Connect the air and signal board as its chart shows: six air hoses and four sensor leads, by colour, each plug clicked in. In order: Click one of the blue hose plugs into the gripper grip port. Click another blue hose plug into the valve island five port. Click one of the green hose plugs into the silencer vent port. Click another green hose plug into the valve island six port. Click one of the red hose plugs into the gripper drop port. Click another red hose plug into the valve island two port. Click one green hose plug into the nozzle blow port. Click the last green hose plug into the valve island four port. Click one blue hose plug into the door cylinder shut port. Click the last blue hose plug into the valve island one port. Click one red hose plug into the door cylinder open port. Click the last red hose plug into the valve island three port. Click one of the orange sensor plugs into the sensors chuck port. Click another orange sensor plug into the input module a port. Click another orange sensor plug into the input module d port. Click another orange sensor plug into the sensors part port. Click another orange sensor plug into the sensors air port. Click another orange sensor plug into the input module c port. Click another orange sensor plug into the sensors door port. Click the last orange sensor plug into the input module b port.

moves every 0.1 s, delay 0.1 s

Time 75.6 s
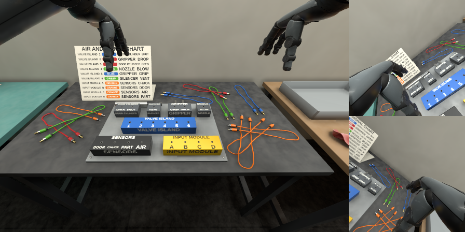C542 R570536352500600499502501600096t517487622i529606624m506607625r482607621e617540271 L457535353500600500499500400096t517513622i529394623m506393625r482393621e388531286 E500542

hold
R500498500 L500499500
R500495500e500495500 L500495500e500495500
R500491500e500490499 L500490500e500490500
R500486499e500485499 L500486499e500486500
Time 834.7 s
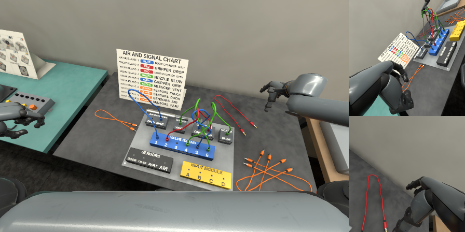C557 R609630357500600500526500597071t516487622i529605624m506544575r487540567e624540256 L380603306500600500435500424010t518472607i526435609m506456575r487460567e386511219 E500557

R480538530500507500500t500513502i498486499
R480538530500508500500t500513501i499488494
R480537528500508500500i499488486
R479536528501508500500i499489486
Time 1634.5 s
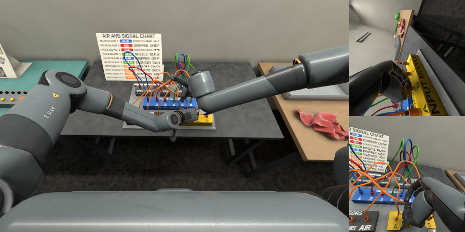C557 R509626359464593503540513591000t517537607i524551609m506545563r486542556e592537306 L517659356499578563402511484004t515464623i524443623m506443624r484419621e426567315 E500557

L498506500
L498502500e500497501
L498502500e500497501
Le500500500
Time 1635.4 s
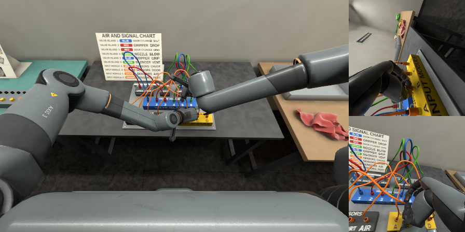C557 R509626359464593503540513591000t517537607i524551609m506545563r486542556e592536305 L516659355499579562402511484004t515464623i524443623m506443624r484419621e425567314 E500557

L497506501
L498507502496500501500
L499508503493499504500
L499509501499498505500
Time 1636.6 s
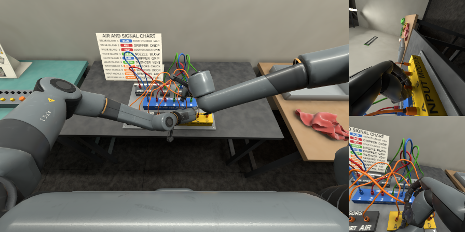C557 R509626359464593503540513591000t517537607i524551609m506545563r486542556e592537306 L516659357507578562403519487004t514463623i525442623m506442625r484419621e422571312 E500557

L501512503494497509500e524481512
L501512501500497510500
L500511498505498508500
L497511498505500501500
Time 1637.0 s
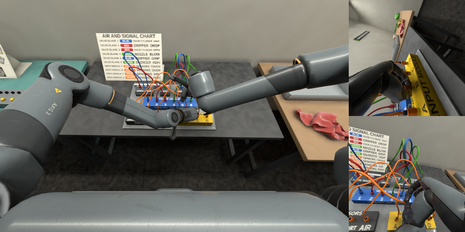C557 R509626359464593503540513591000t517537607i524551609m506545563r486542556e592537306 L517660357497580560402508483004t514463623i524442623m506442624r484419621e429564316 E500557

L495511499501502495500
L494510499
L495509499
L497504499
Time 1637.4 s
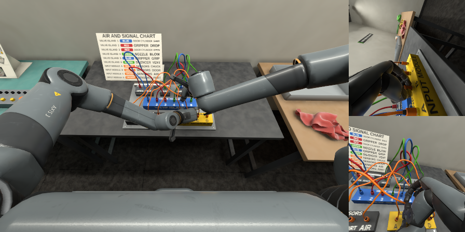C557 R509626359464593503540513591000t517537607i524551609m506545563r486542556e592537306 L517660356501578562402513485004t514463623i525442623m506442625r484419621e427566315 E500557

L498499499e501494502
L498498499500500500500
hold
hold
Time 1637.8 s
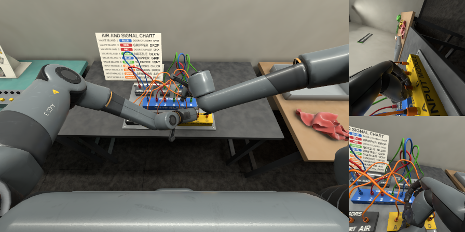C557 R509626358464593503540513591000t517537607i524551609m506545563r486542556e591536305 L516659355501579562402513485004t515463623i525442623m506442625r484419621e427564314 E500557

hold
hold
hold
hold
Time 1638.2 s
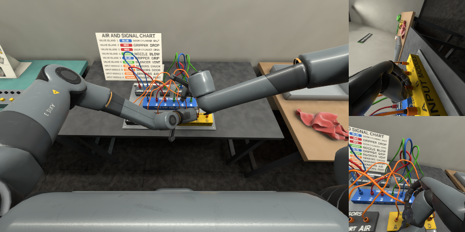C557 R509626359464593503540513591000t517537607i524551609m506545563r486542556e591536305 L516659356501579562402513485004t516464623i525442623m506443625r484419621e427564315 E500557

R499501503 L499499500t502500499i500496501m500496500r501515500
R500502508t501500499i500500498m500499502r500500502e497498502 L499499501t502512500i501489501m500489499r501512500
R500502510t500491501i501512500m500498507r500499505 Lt502520499i502482501m500485499r501506499
R499501509t500485501i502520500m500500508r500496508 L499499500t501522500i502479500m500481499r500495499
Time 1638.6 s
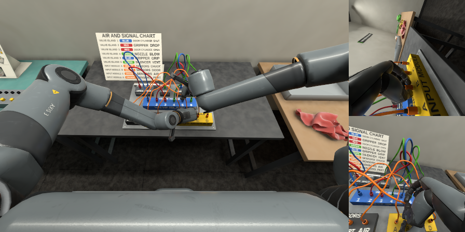C557 R509626361464593503540513591000t517537607i524551608m506544564r486542557e591536306 L516659356501578562402513485016t517468623i525435624m506436624r485430621e427564315 E500557

R500499509t500486500i502520501m500501507r500497507 L500498496t499512500i501490500m500489500
R502496508t500490500m500500506r500500506 L500495493t499503501i500499500m500496501
R504490505r500501503 L500492489
R506484502i500501500 L500488485t500498500
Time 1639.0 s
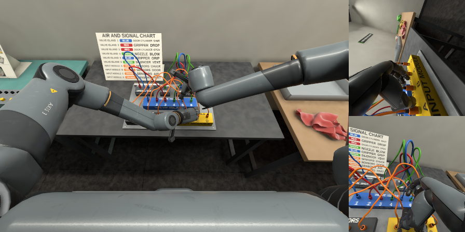C557 R510625365464593503540513591019t517522607i526572609m506544574r487540566e590536306 L516657354501578562402513485045t517484624i526423625m506423624r485424621e426563315 E500557

R506480500 L500486478e498487502
R507478499 L499486473e498486502
R509477499500499500500 L496486469500499500500e497488501
R513478498500498500500 L492486467501497501500e495490500
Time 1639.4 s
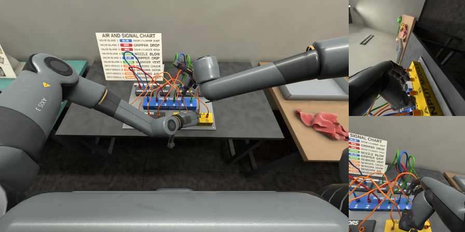C557 R513616365464593503540513591021t517521608i526572609m506543575r487540566e593531303 L516651344501578562402513485042t517482623i526424625m506424625r485424621e425558316 E500557

R521479497500497499500 L483487468502493502500e493492499
R530480495501495498500 L475488471502490502500
R538481493502493497500e526486468 L468489476502488502500
R542481493502492496500 L463491480502487503500e476506490
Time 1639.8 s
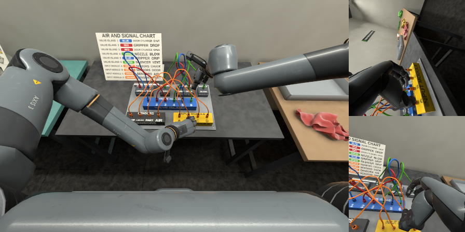C557 R523607363465594502534511593021t517521608i526572609m506543575r487540566e601525295 L507646331492577563404511474042t517483623i526424625m506424625r485424621e421555315 E500557

R544483493501491497500 L460493485502487502500e469511485
R544485492501491497500 L459494491502487502500e462515479
R544489492502490497500 L458495494501487502500e463511477
R545493492502489498500 L457496496500488502500e463507473
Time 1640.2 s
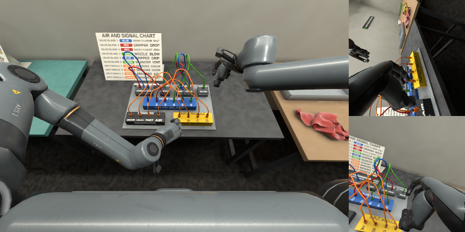C557 R543600360470595500522507597021t517521608i526572609m506543575r487540566e612521277 L488642325477575562411509456042t517483623i526424625m506424625r485424621e408558309 E500557

R546497491501488498500 L458496496500489501500e465502472
R546500491501488498500 L458496496500488501500e466502469
R545500492501487499500 L458497496500488502500e470499470
R545500492501487499500 L459497497500489502500
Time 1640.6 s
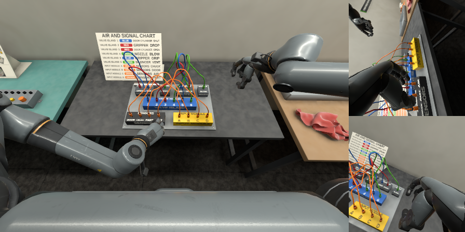C557 R563599355472596497504504600021t517521608i526572609m506543575r487540566e619523260 L469640323465575556420507441042t517483623i526424625m506424625r485424621e392560296 E500557

R546501492502487499500 L465497497500491501500e479493474
R546502491502488498500 L475498498500493501500e484499477
R546501491501487498500 L487499499
R545500492501487499500
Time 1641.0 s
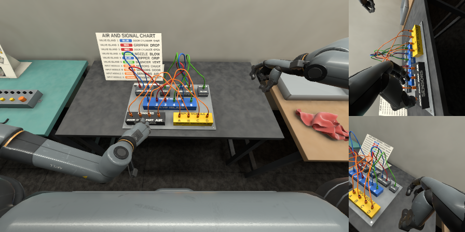C557 R583599351474596495485501599021t517521608i526572609m506543575r487540566e622526248 L456639321458574552427506432042t517483623i526424625m506424625r485424621e382557285 E500557

R537500494501489499500 L500500501
R527501495500492499500
R514500497 L499500500
R504499499500498500500
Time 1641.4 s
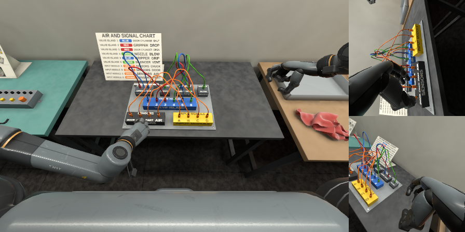C557 R597599349475597493472500596021t517521608i526572609m506543575r487540566e622527244 L455639321457574552427506432042t517483623i526424625m506424625r485424621e381557284 E500557

hold
R499500500
hold
hold
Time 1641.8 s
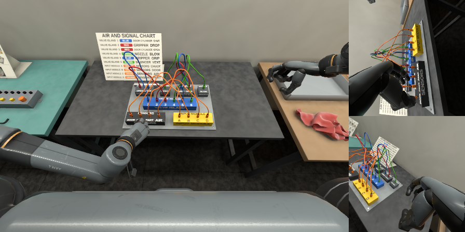C557 R598599349475597493470499596021t517521608i526572609m506543575r487540566e622527244 L455639321457574552427506432042t517483623i526424625m506424625r485424621e382557284 E500557

hold
hold
hold
hold
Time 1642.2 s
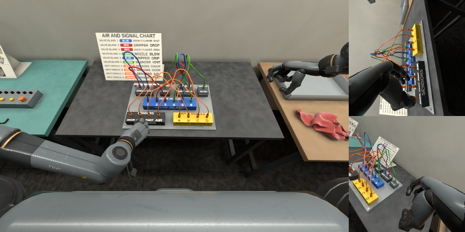C557 R597599349475597493471500596021t517521608i526572609m506543575r487540566e622527244 L455639321457574552427506432042t517483623i526424625m506424625r485424621e381557284 E500557

hold
hold
hold
hold
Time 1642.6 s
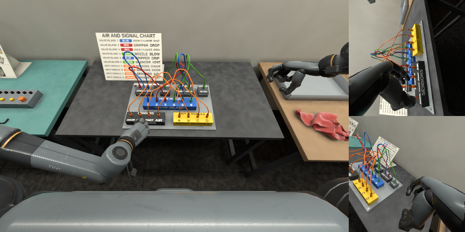C557 R597599349475597493471500596021t517521608i526572609m506543575r487540566e622527244 L455639321457574552427506432042t517483623i526424625m506424625r485424621e381557284 E500557

done
